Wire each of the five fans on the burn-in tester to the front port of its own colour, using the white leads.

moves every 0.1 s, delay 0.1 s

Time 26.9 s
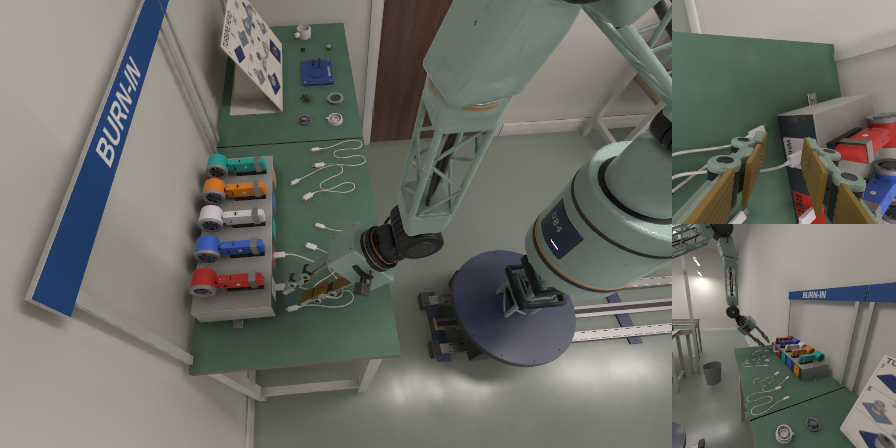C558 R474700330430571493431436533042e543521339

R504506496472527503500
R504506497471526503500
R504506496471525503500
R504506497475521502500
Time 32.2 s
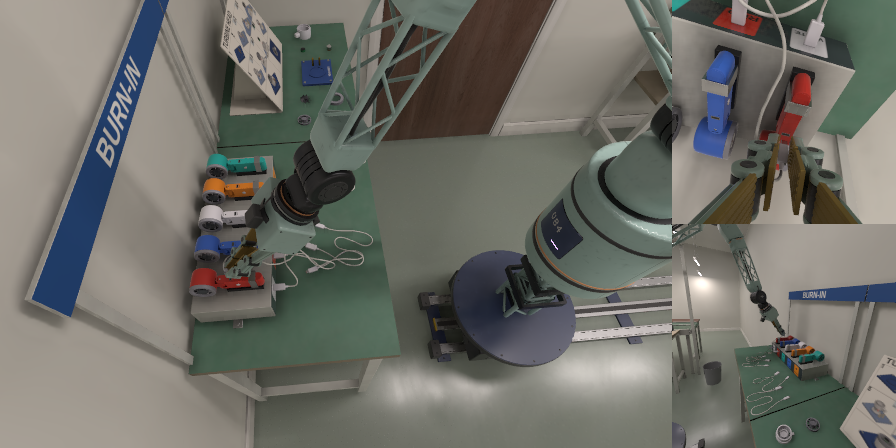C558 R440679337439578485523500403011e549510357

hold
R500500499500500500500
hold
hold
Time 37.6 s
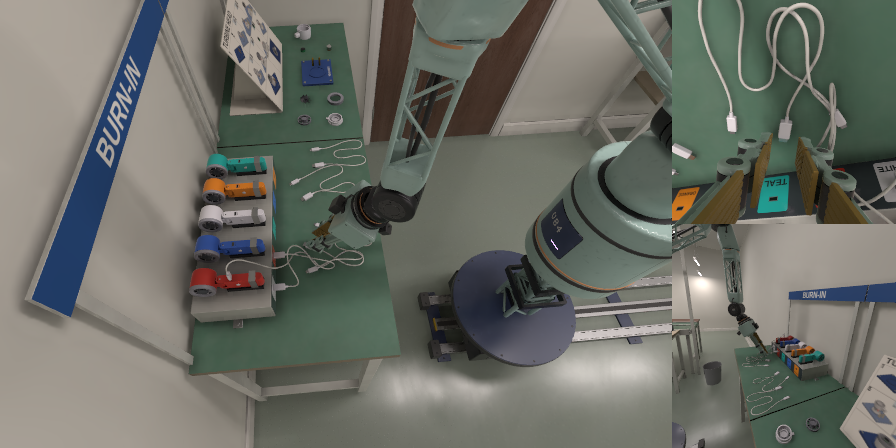C558 R484705369450585519463500407030e544516356

hold
R499505501500500500500
R497509501
R495514502
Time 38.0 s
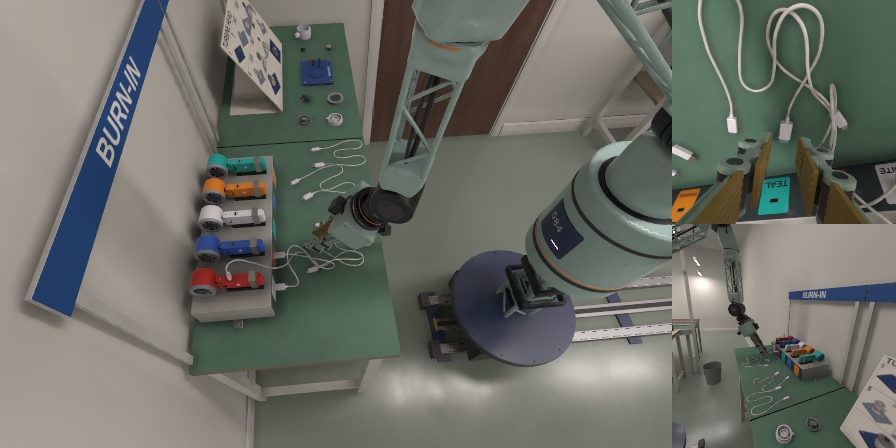C558 R483706369451585520463500407030e543517355

R494516502
R496516502
R498513501
R500508501
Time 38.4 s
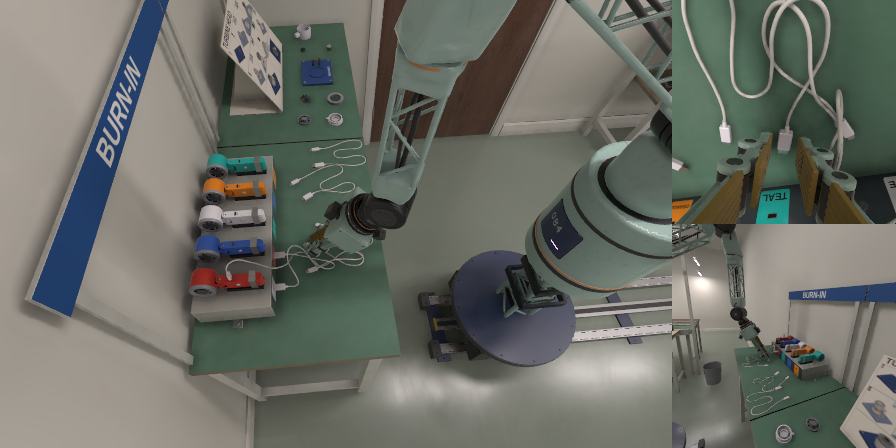C558 R481712370451585520463500407030e539523355

R500505500
R500502500
hold
R500501500
R500501500500500500490
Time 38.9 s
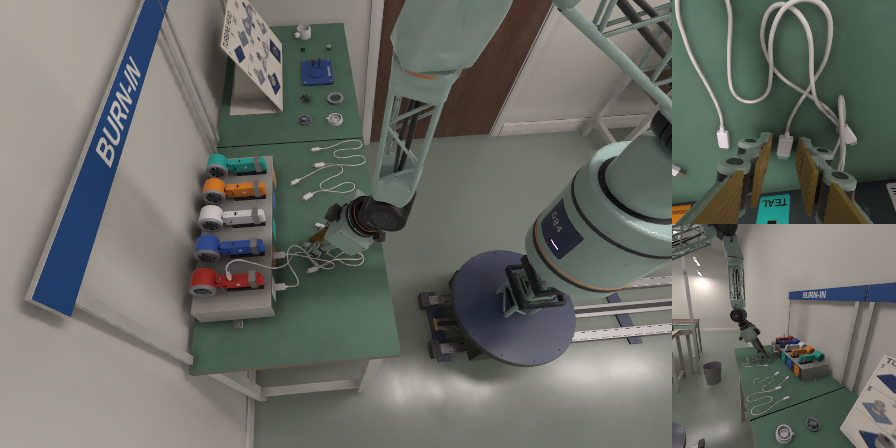C558 R481714370451585520463500407030e537525355

R500501500500500500490
R500501500500500500490
hold
R500500500500500500481
hold
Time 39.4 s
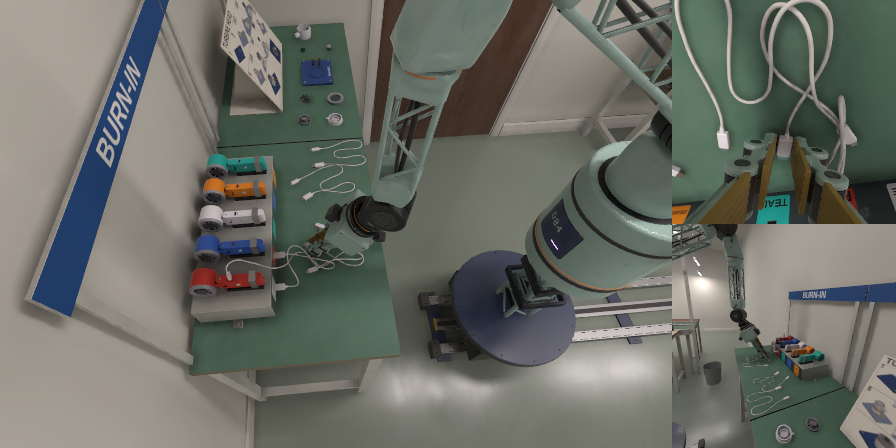C558 R481714370451585520463500407020e537525355

hold
hold
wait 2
R500495500
R499488502
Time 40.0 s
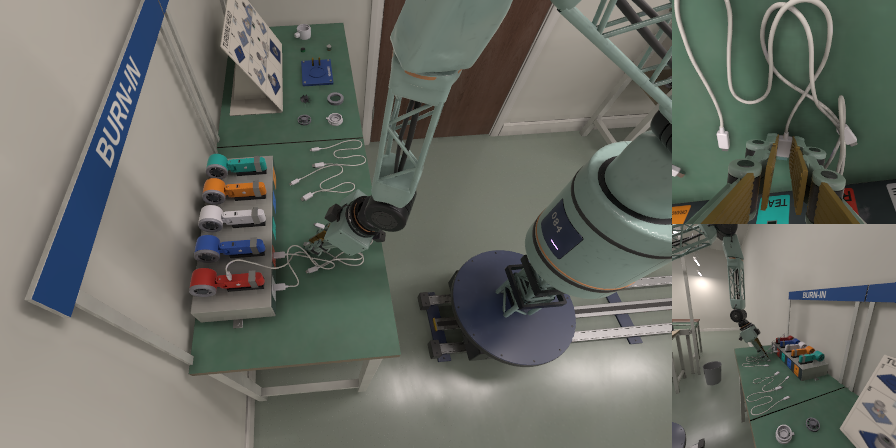C558 R481714370451585520463500407015e537525355

R496481509500497500500
R492479518500493499500
R487482529499488499500
R483487537499486500500
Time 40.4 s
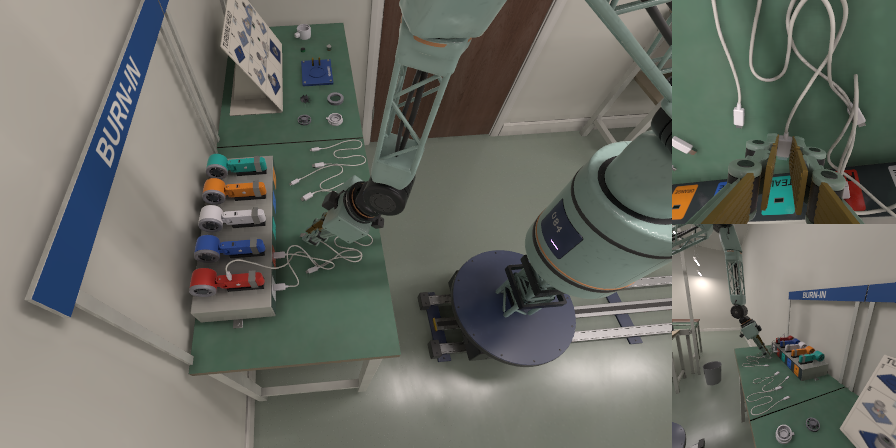C558 R479706375450585517470501405015e541519361

R481493542499484501500
R481497542499484501500
R481499542499485501500
R481500539499486501500
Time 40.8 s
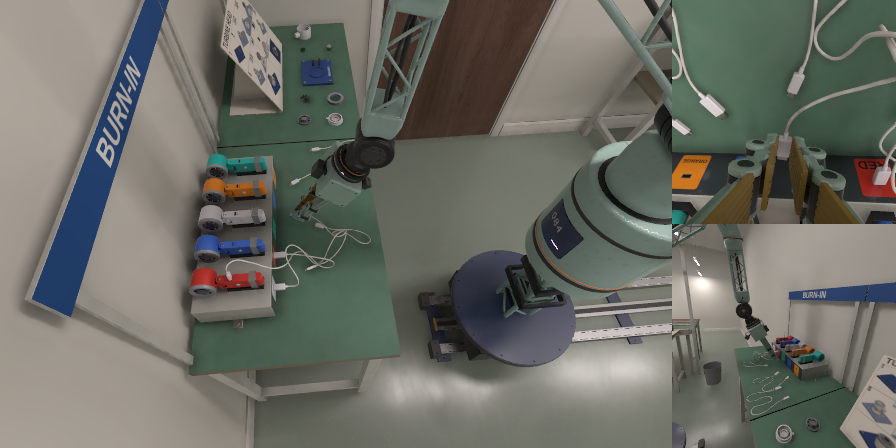C558 R471704392448585505492500400015e542516383

R482500531500489501500
R483500522500492501500
R487500512500495500500
R491500504
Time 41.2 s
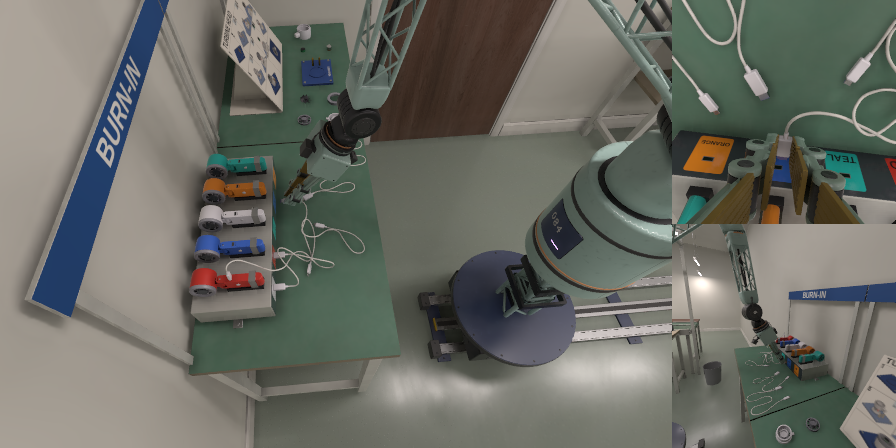C558 R464704404448585496507500400015e543519400

R495500500
R498500499
hold
R500499500500500501500
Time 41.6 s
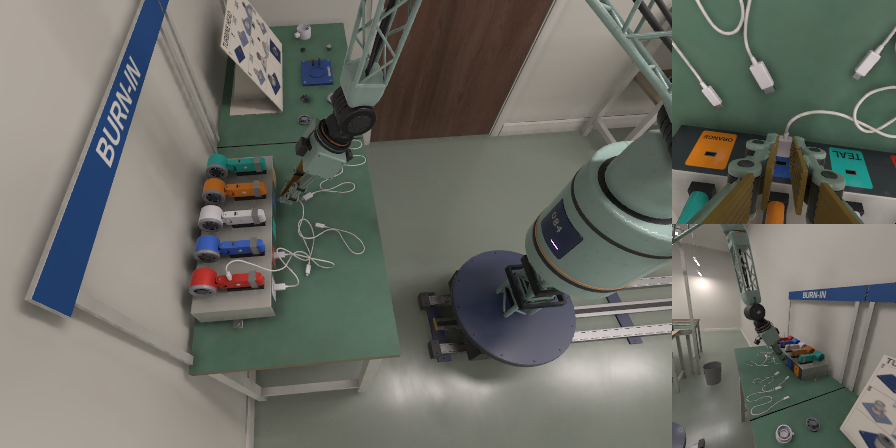C558 R462704405448585496508500400015e543520401

R500500500
hold
hold
hold
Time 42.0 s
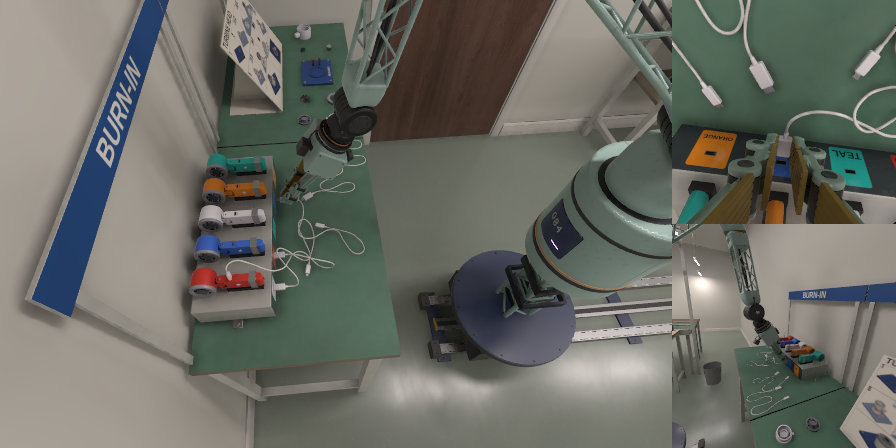C558 R462704405447585496508500400015e543520401

R499500500
R497501500501501500500
R494501499
R492500499
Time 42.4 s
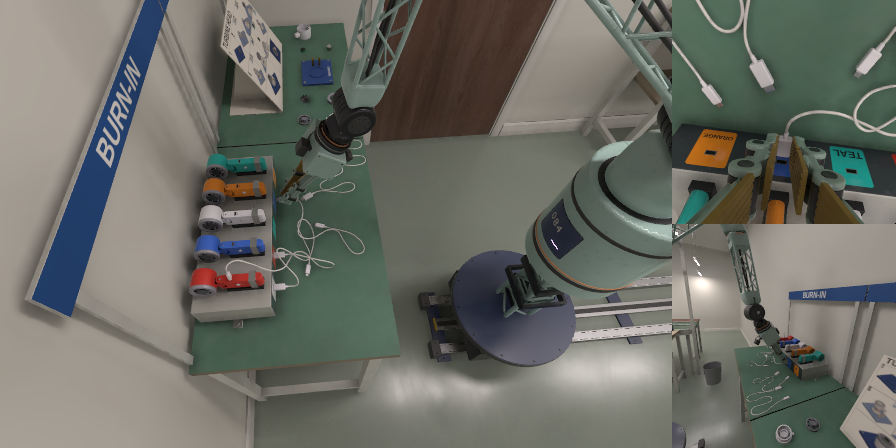C558 R461704405447585496507500400015e542520401

R491499500
R489498499
R489498499
R489498499
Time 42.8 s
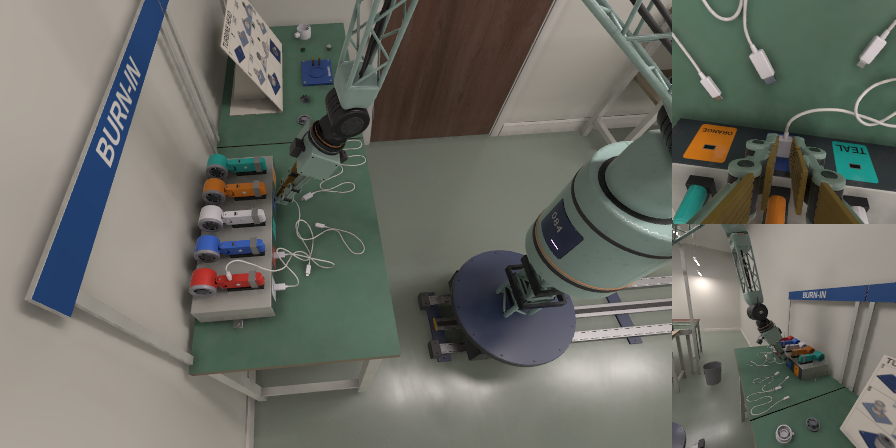C558 R458704405448586497507500400015e542520400

hold
R492499500
hold
hold
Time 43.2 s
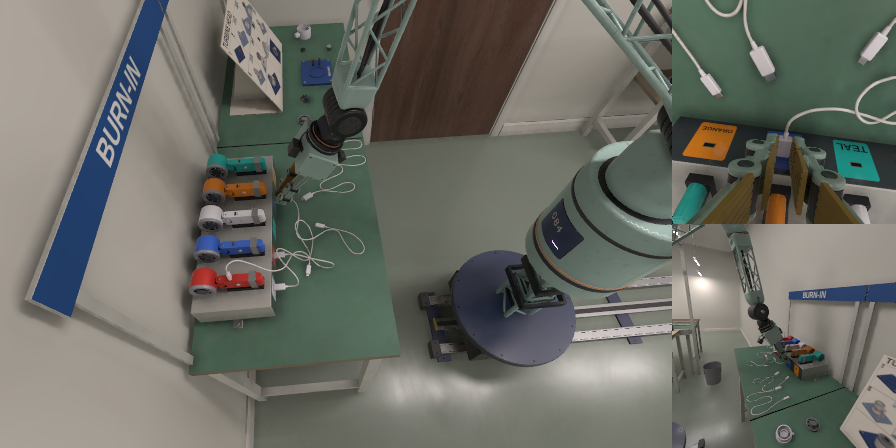C558 R458704405449586497507501400015e541521399

R497500500
R500501500
R502501500
R502501500499500499515
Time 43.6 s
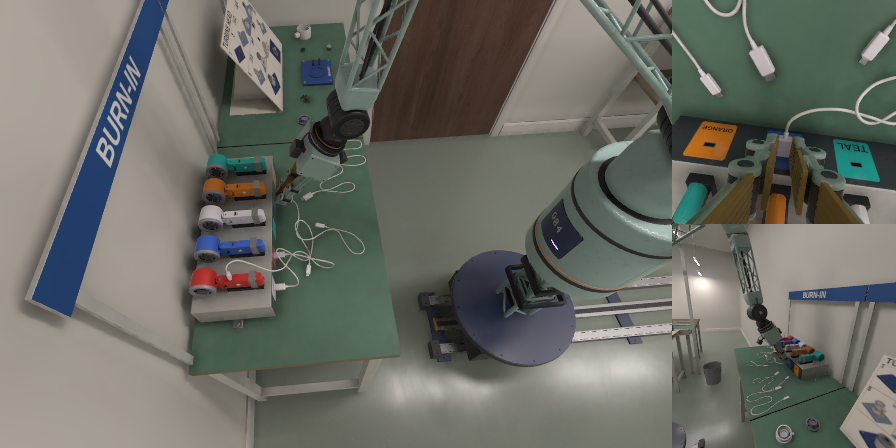C558 R458704404446584497507501400015e541521399

hold
R501500500500500499500
hold
R500500500
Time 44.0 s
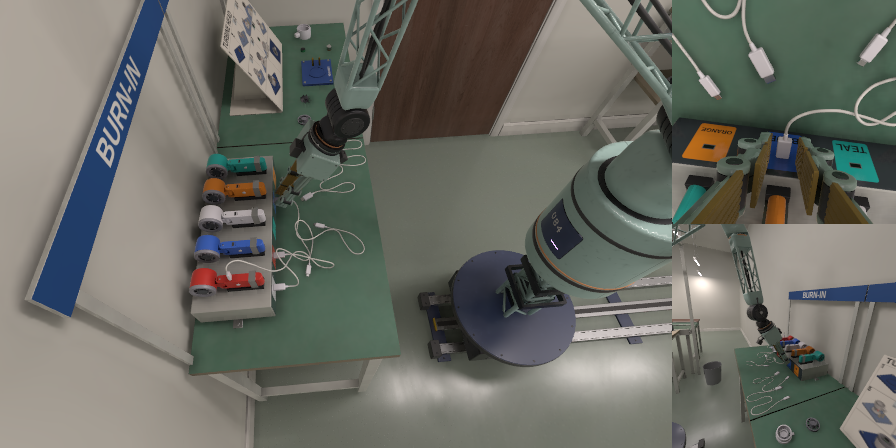C558 R458704405447585496507500400030e541521400

hold
hold
hold
R504493501
R508486502500498500500
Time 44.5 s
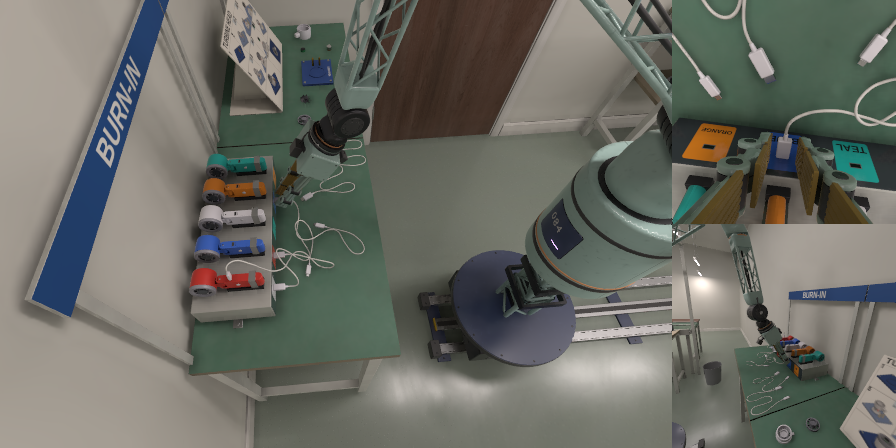C558 R458704405447585496507500400030e541521400

R515475506500494500500
R519470510500490500500
R522474513500487500500
R522487516499484499500
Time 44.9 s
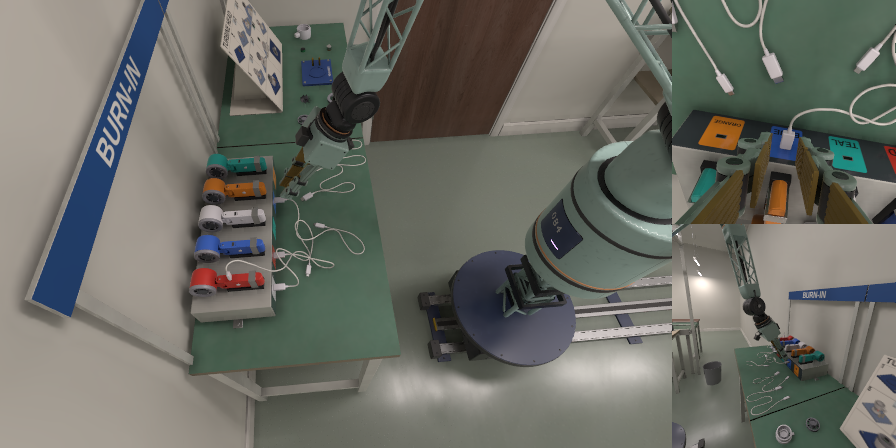C558 R464695407447585493515501401030e549512403

R523497517499483499500
R525511518499480499500
R524529517499478500500
R518538514499481499500
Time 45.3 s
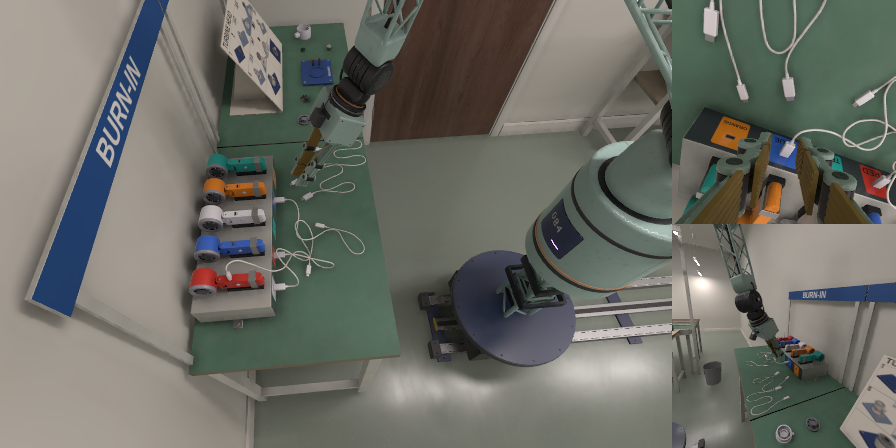C558 R474692414451585481538501408030e555510416

R512531509499486499500
R507516504499492500500
hold
hold
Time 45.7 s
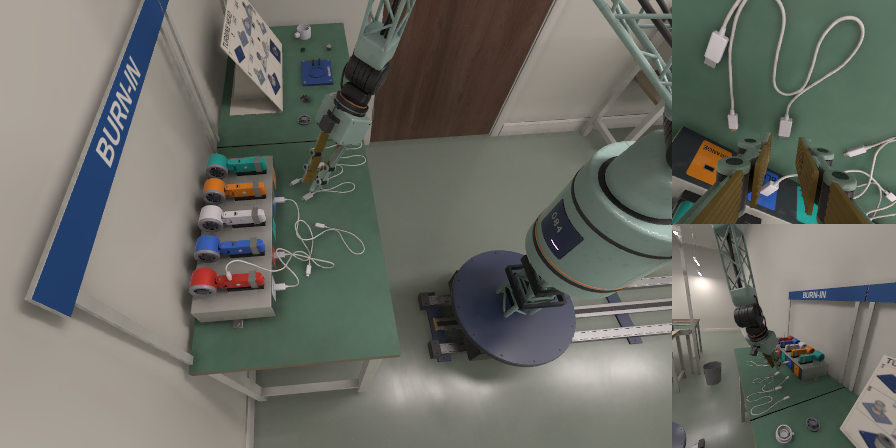C558 R479705418456585469557500418030e550521428

R499499499501500499500
R499501500
hold
hold
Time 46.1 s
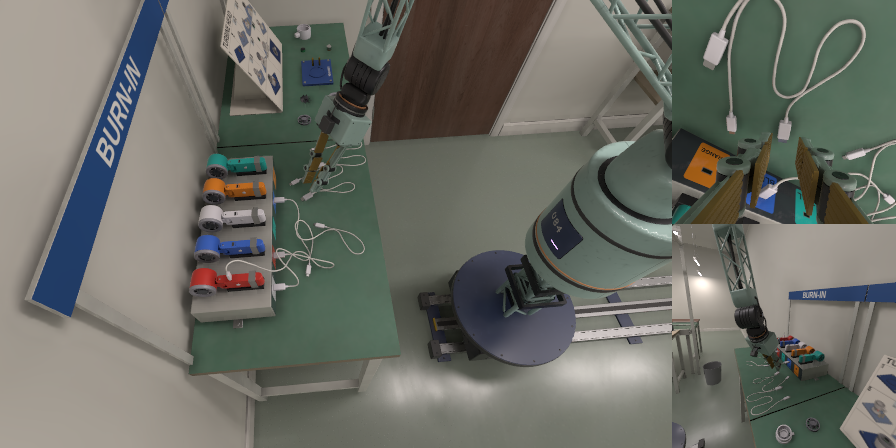C558 R479705418457585469558500418030e550521428

R499503500
R497507499
R496512498
R495515496
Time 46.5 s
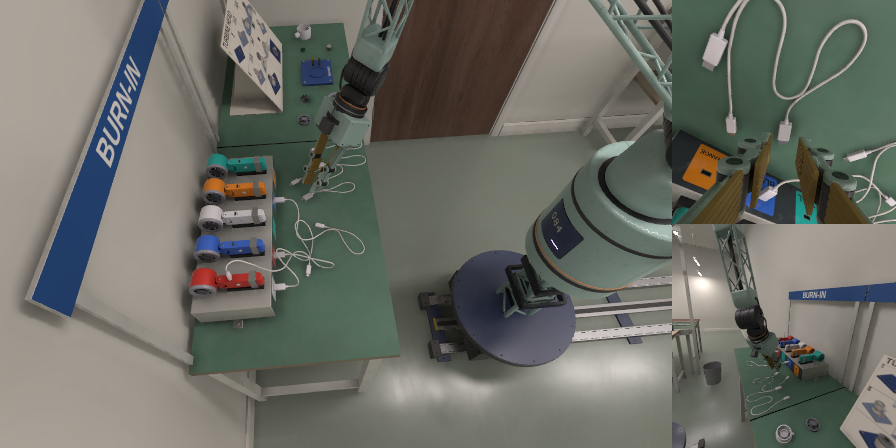C558 R479706418457585470558500418030e549522428

R496516497
R498514498501500500500
R499509500
R500506500
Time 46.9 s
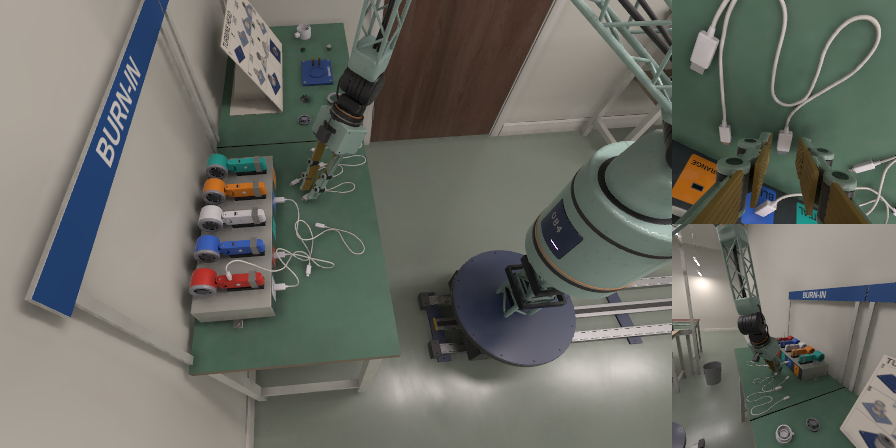C558 R477712417457585470558500419030e545528428

R500503500
R500501500
hold
R500501500500500500470
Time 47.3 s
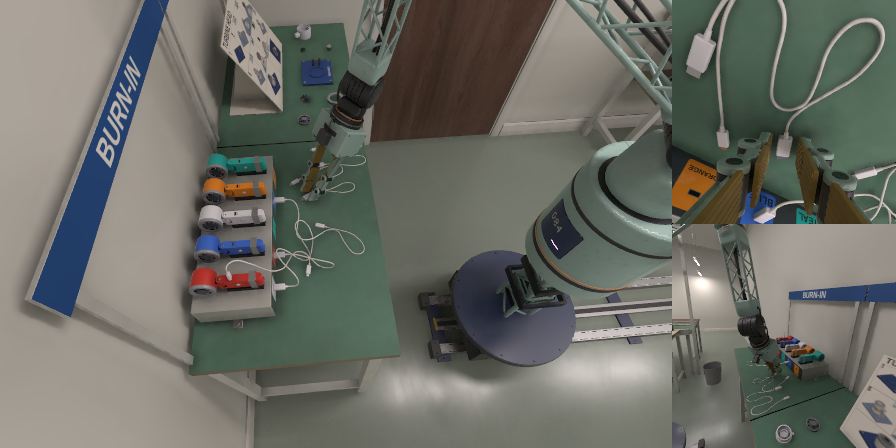C558 R477714417457585470558500418030e545529429

hold
hold
hold
hold
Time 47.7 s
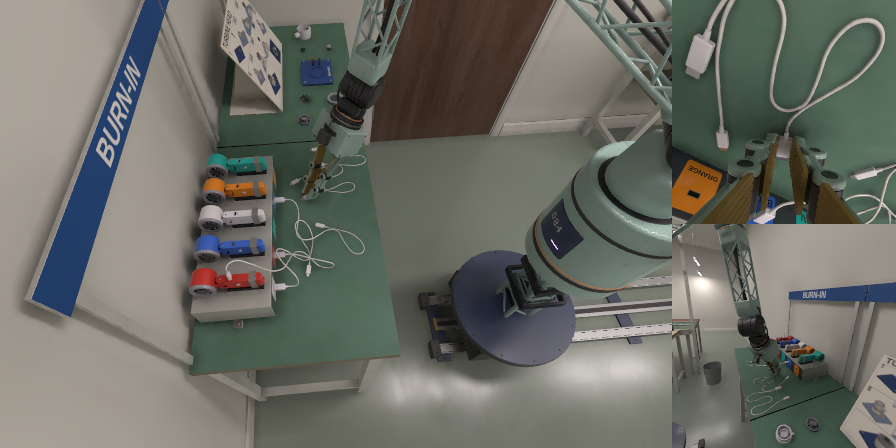C558 R477714417457585470558500418015e545529429

hold
R499494500
R499487499500501500500
R499476496500504500500
R498469492500507500500
